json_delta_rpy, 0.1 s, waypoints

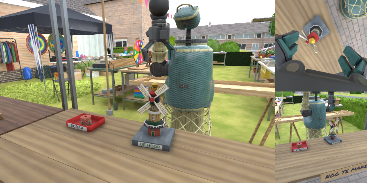R 686 -51 373, 1 1 -100, -63 77 0, 112. Camera 1470 169 437, -89 -37 -25, -38 92 -2

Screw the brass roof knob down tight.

{"arm": {"position": {"x": -54.6, "y": 5.0, "z": 31.7}, "rotation": {"roll": -0.4, "pitch": 0.0, "yaw": 10.8}}}
